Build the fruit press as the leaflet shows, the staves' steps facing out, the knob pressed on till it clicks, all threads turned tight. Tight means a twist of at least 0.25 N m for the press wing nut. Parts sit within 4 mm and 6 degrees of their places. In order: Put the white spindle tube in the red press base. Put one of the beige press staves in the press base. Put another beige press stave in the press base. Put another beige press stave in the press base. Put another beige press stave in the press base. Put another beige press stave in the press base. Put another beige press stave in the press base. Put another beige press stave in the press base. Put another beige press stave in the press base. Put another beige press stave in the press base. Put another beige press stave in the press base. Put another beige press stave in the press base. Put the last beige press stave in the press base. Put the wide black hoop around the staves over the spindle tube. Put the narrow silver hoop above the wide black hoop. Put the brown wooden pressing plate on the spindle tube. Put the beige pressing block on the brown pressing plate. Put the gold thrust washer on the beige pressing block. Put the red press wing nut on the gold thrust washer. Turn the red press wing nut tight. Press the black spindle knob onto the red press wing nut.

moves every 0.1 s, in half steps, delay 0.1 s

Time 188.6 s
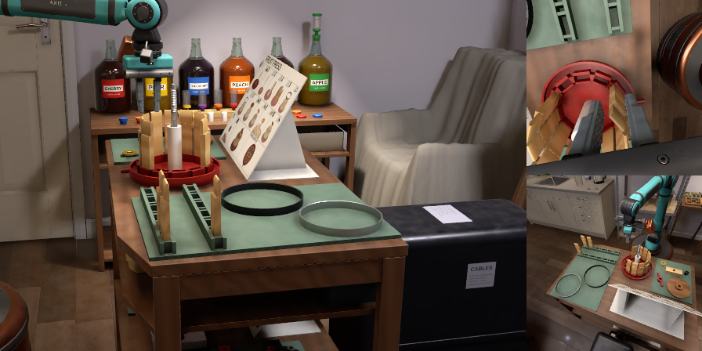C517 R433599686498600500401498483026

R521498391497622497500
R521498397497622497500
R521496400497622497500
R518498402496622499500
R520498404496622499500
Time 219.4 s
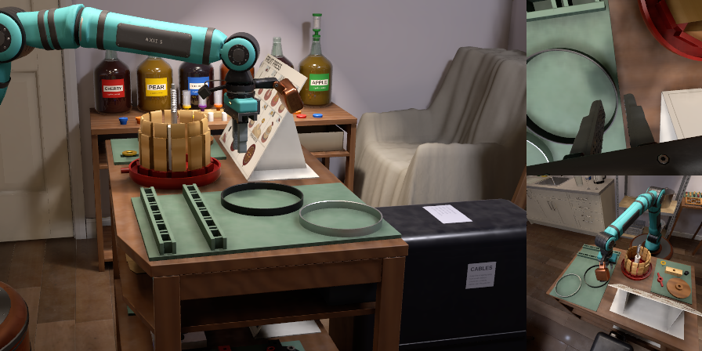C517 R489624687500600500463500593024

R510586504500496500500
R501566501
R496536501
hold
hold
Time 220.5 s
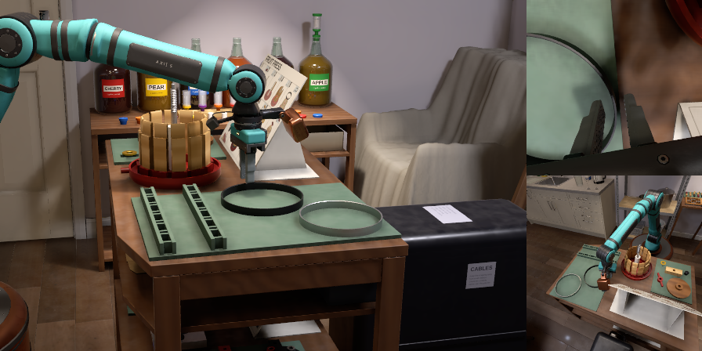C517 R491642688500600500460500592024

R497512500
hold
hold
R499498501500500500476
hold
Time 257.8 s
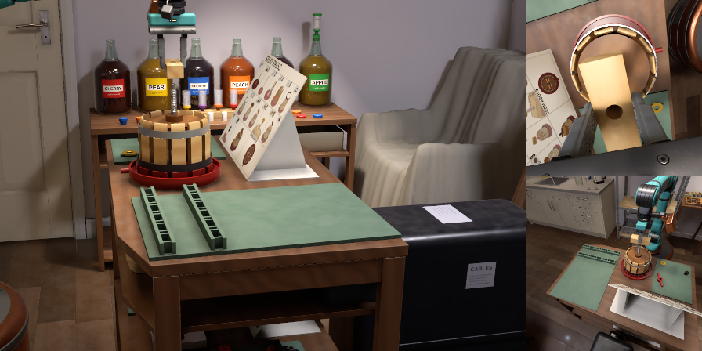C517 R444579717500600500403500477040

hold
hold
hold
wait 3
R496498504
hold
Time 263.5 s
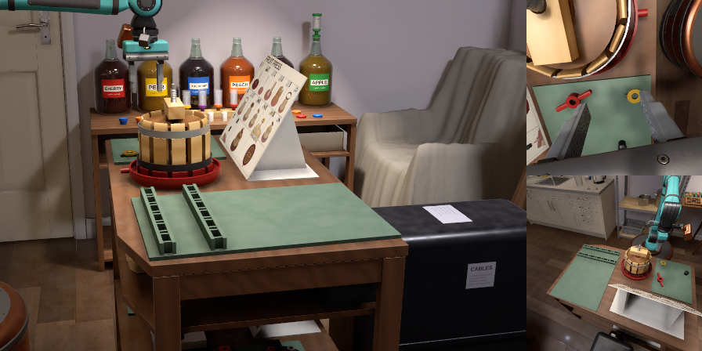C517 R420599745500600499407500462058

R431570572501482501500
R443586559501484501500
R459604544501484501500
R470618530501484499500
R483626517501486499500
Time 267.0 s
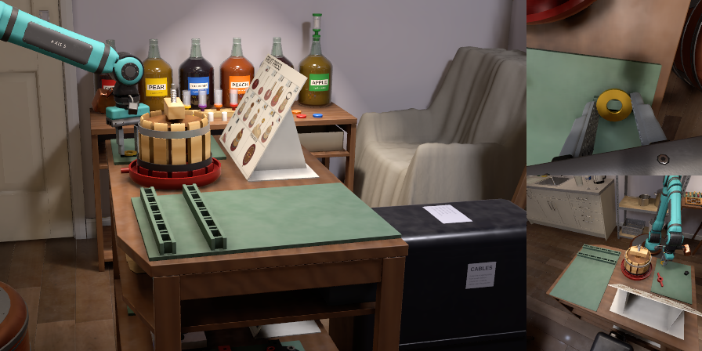C517 R408644758501600500416500445038

R501434496500502500500
R511394486500506500500
R523372472500512500500
R542368452500516500500
R558372433500518500500
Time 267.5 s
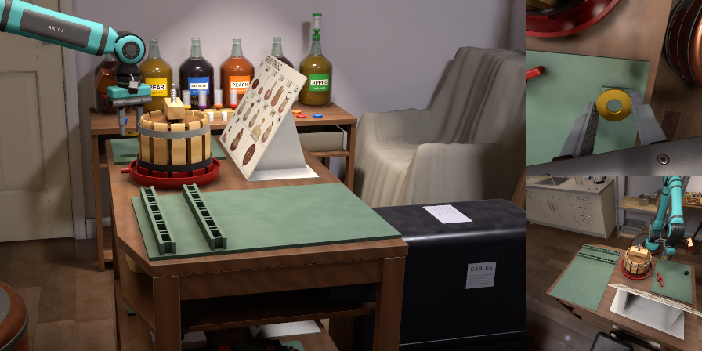C517 R412624754500600500413500450038

R569382422500520500500
R573386415500522500500
R576390412500522500500
R576390412497522500500
R576390412497522500500
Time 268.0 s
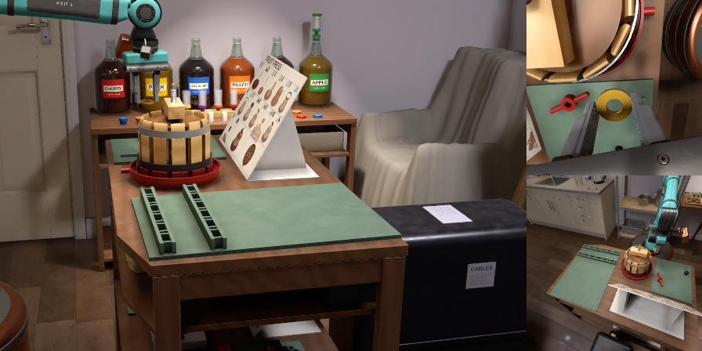C517 R427600736500600501407500464038

R576390412497520500500
R572398417499518499500
R565414426499514499500
R548450443499510499500
R531486463499506499500
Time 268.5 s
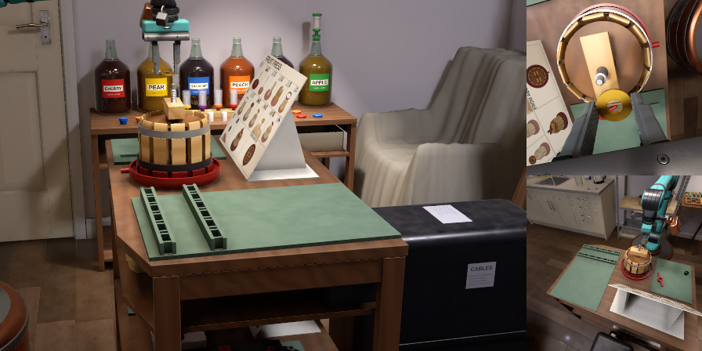C517 R442580720500600501403500475038

R517512480
R506522492499502499500
R500524497
R497522500
R499514501
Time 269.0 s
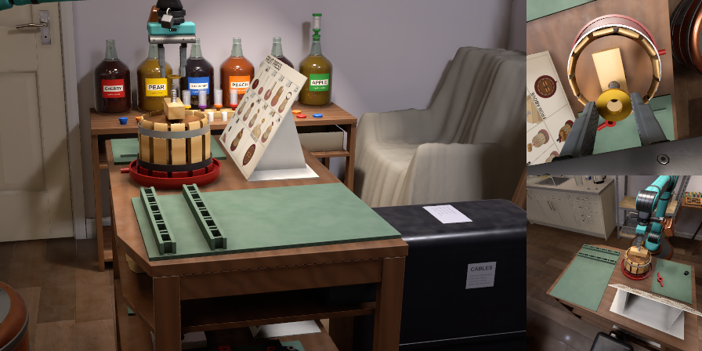C517 R444584717501600500403500477038

hold
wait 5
R496498501
hold
hold
hold
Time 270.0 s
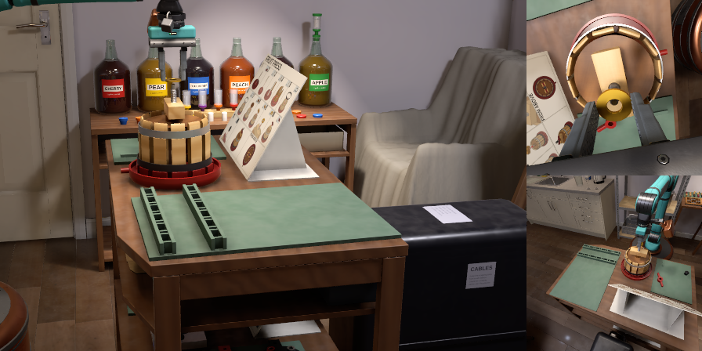C517 R444585717501600500403501477038

hold
R499502501
R499506501499500501500
R499510501
R499510501
R497510500
R497510500
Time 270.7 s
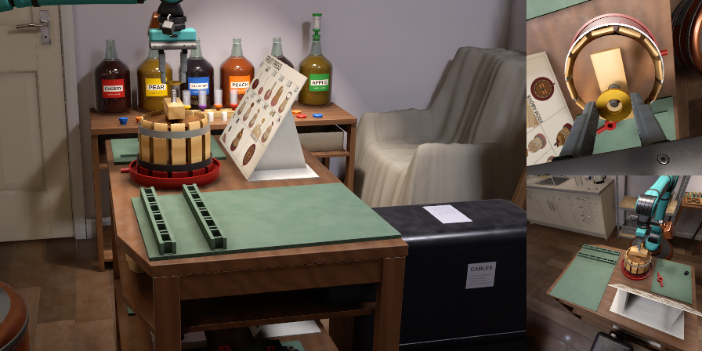C517 R444588718500600499403500477038

R497512500
R497512500
R497512500
R496510501
R497510503
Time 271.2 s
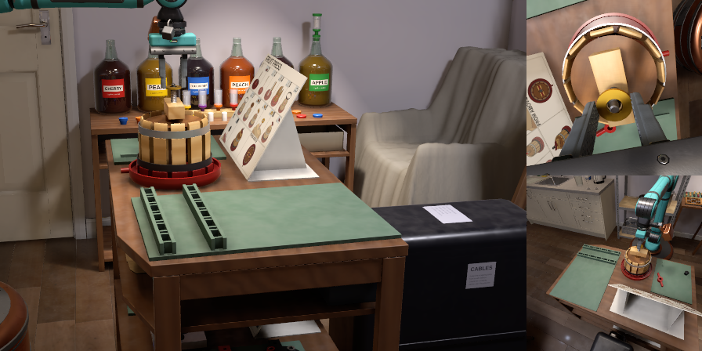C517 R444591718500600499403500477038

R499510501
R499512501
R497512500
R497512500
R497512500
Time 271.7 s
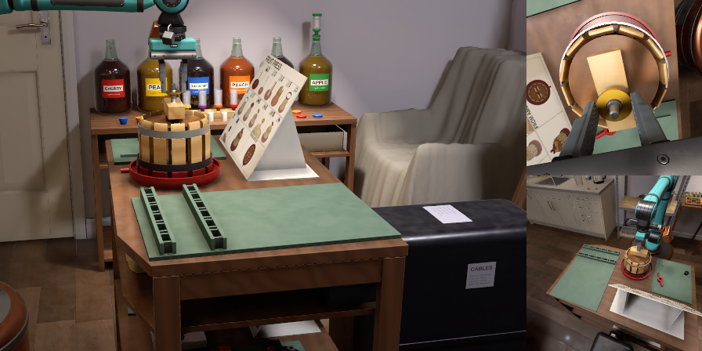C517 R444594718500600499403500477038

R497512500
R497512500
R497510500
R497510500
R499510501
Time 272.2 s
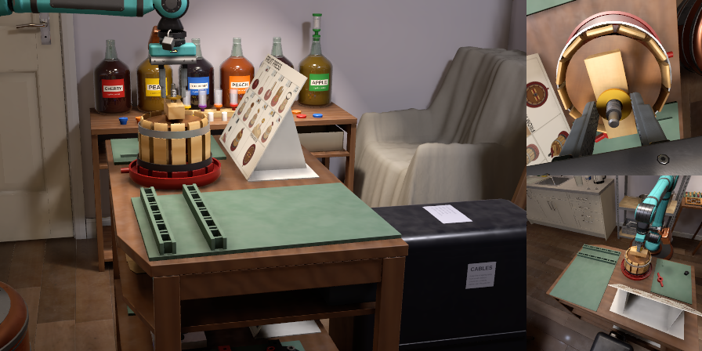C517 R444597718500600499403500477038

R499510501
R499508501
hold
hold
hold
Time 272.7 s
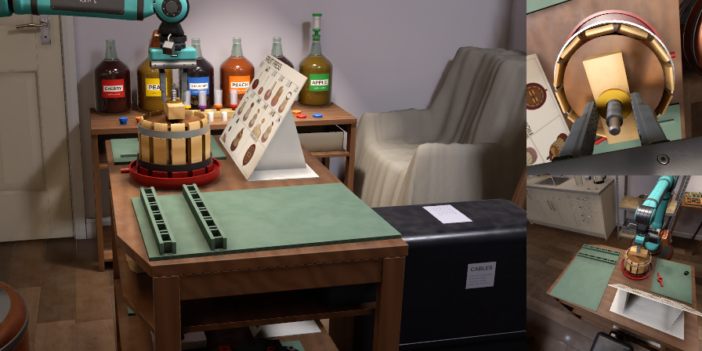C517 R444599718500600499403500477038

R497498500500500500512
hold
hold
hold
R497482500
R497456500
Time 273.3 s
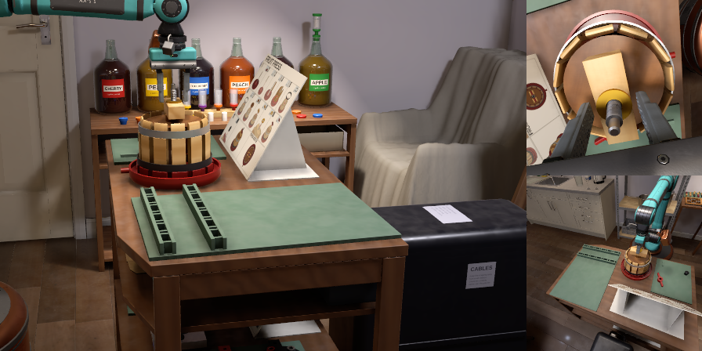C517 R444599718500600499403500477050

R499440510500522500500
R499442524500560500500
R500460540499596499500
R500482548500616497500
R500498548500624497500
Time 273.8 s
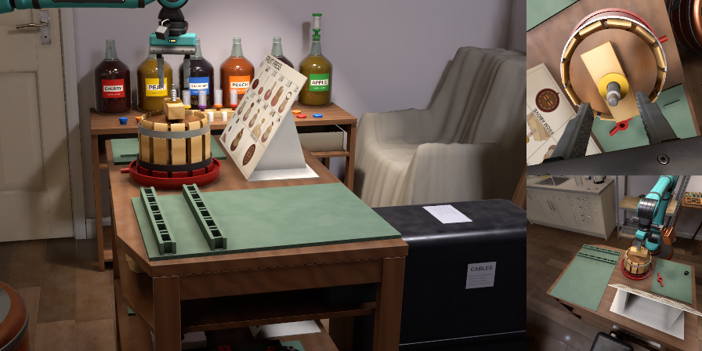C517 R444589722500600499401500514050

R499506547500628497500
R500510545501628499500
R500510542501628499500
R500510542501628499506
R499510541499628499500
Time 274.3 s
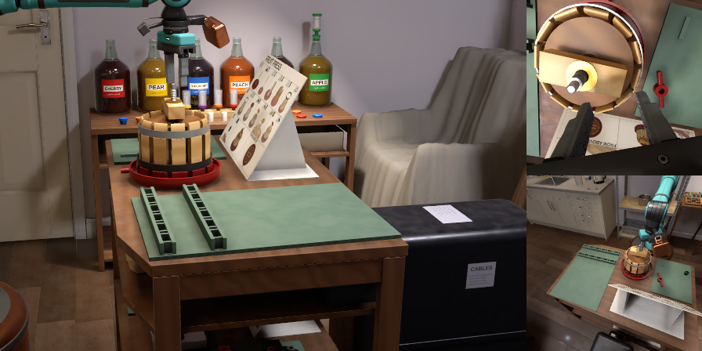C517 R445591732500600499453500588052

R500510540499628499500
R500510540499628499500
R500508540501628499500
R500508537501628499500
R499508538501628499500
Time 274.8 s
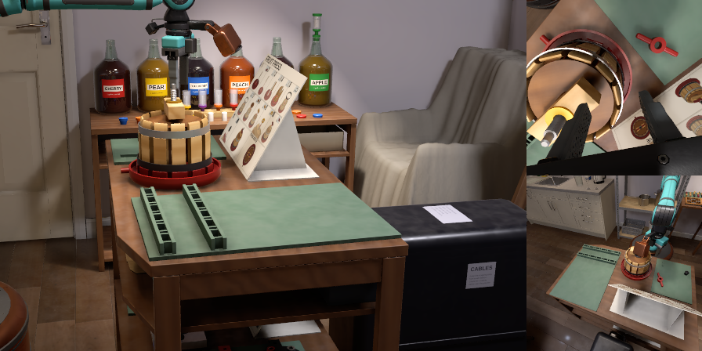C517 R445594740500600500546500589056

R500510540500628500500
R500512540500628500500
R500512540500626500500
R499514541500626500500
R500518542500628500500
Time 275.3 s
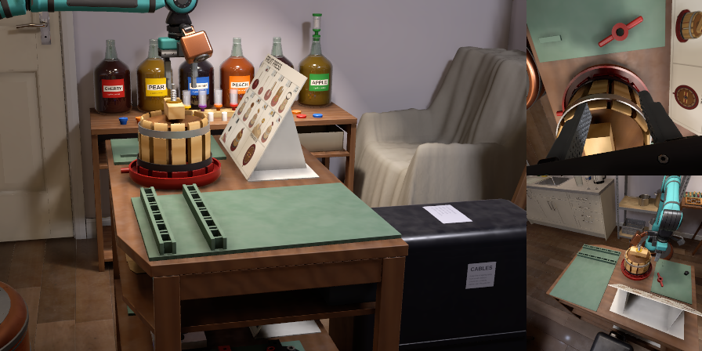C517 R446596748500600500599500515056

R501524544500628500500
R501530547500628500500
R501544549501612501500
R501562555501586501500
R501586552501552501500
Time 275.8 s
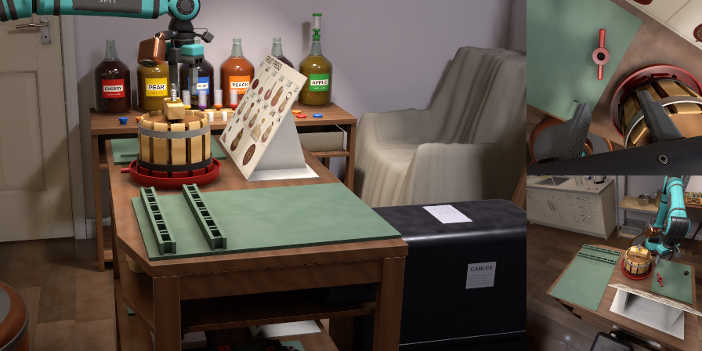C517 R447603758500600500572500431056

R501606544500526500500
R499622530
R499628516
R497614506
R497590500
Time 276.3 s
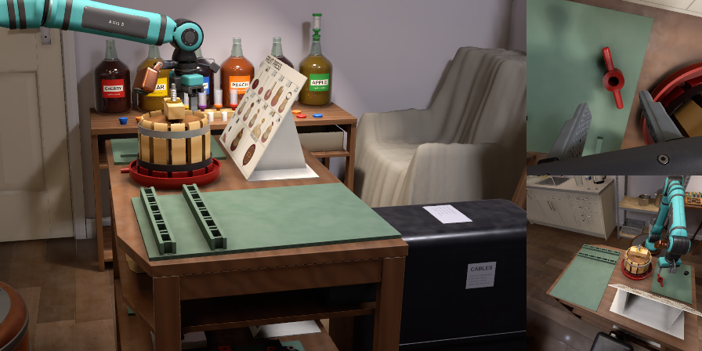C517 R447628766500600500559500419056

R499558499
R499528499
hold
hold
hold
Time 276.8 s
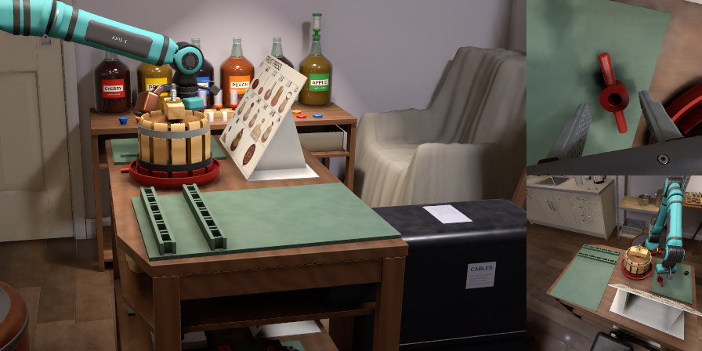C517 R447638766500600500560500420056

hold
hold
R499498499
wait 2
R499506499
R499518499
R499528499
R500532500
R499530499
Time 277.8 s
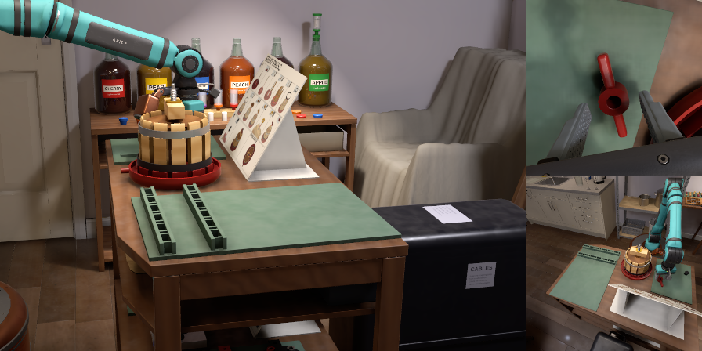C517 R447641766500600500560500420056

R499524499500500500460
R499514499501500499460
R500504500501500499460
hold
hold
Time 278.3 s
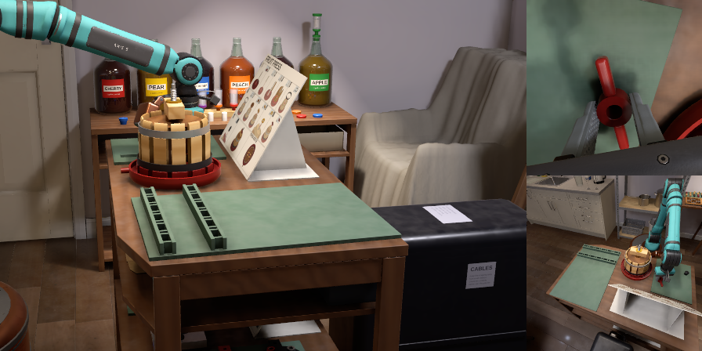C517 R447645766500600500559500420035

R499502499500500500500
R499498499
R499472499
R499438499
R499392499
R497362494
R497348483
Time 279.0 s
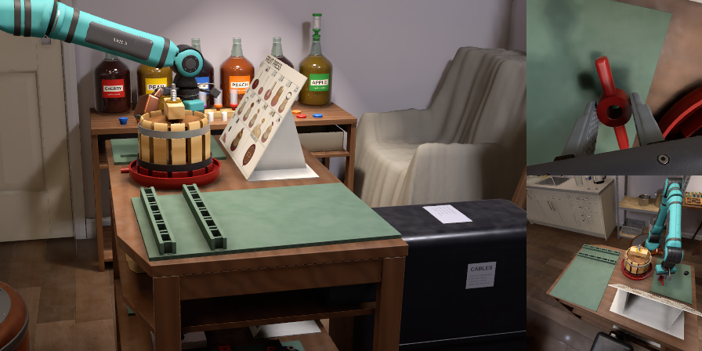C517 R447634766500600500560500420035

R496350470500496500500
R496364453500480500500
R494384443500456500500
R494412443500424500500
R496434448500398500500
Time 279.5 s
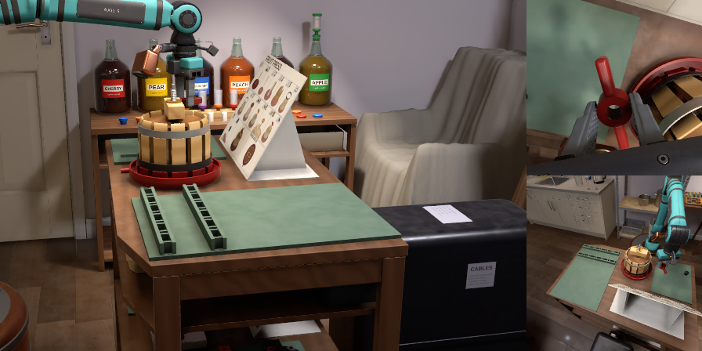C517 R447606757500600500571500430035

R496450456500382500500
R497460458499376499500
R496466462500374497500
R496468462500374497500
R496470462500374500500
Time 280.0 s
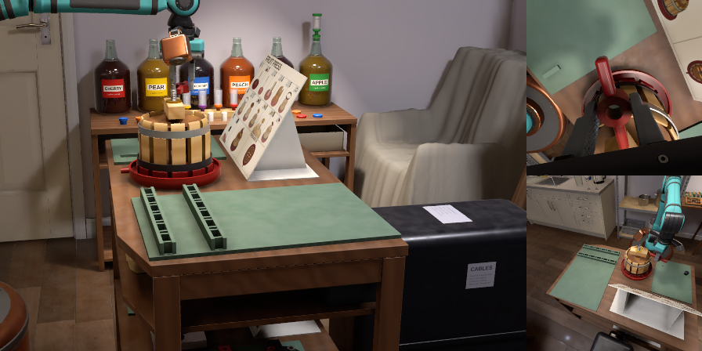C517 R446596748500600500599500511035

R496470462500374500500
R496472465500372500500
R494472466501372499500
R494472466500374497500
R494472466501376499500
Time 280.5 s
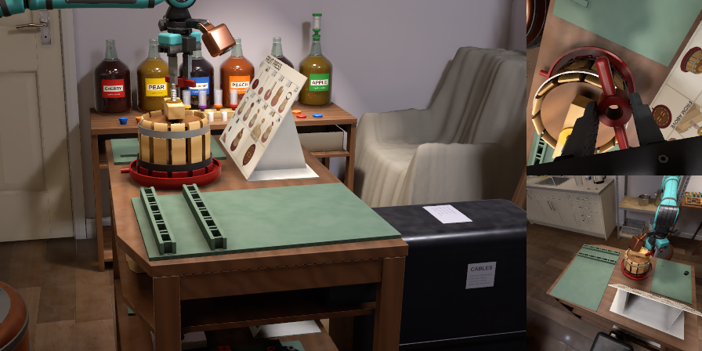C517 R446591740499600500549500587035

R497472466501376499500
R497474466500374500500
R497472466500374500500
R494472466500374500500
R494470463500374500500
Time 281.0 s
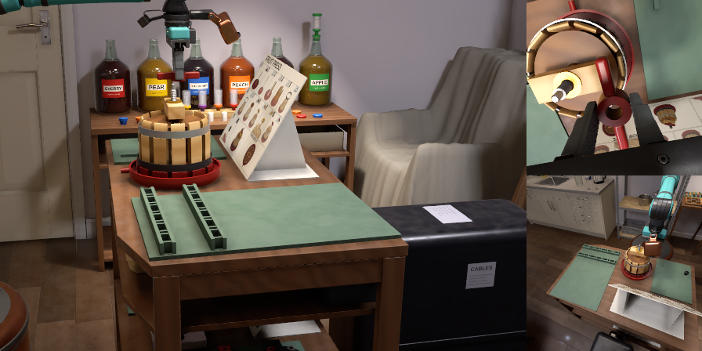C517 R445586733500600500459500591035

R496470462500374500500
R496470462500374500500
R494470460500374500500
R494470455500374500500
R496472453500380500500
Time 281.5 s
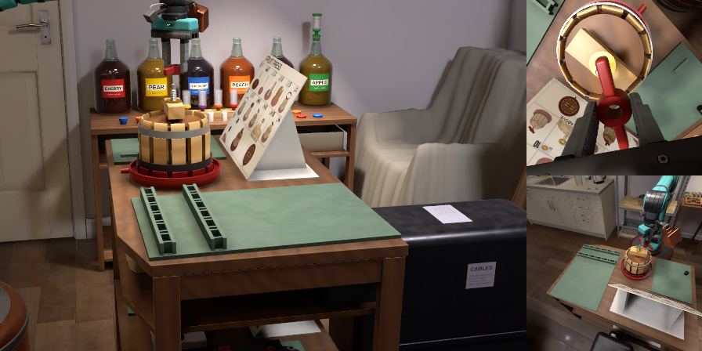C517 R445580725501600500402500520035

R496488459500396500500
R496506470499418501500
R497518483499442501500
R497522492499462501500
R497522497500480500500
